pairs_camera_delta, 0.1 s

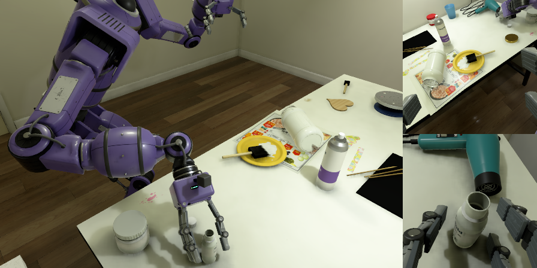R 17 260 655, 31 91 -27, -92 22 -31, 64. L 105 -419 1119, 19 90 -39, -97 12 -20, 128. Camera 1383, 0 -82 -57

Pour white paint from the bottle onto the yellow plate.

R: position x=+0 y=+0 z=+0 grip=-33
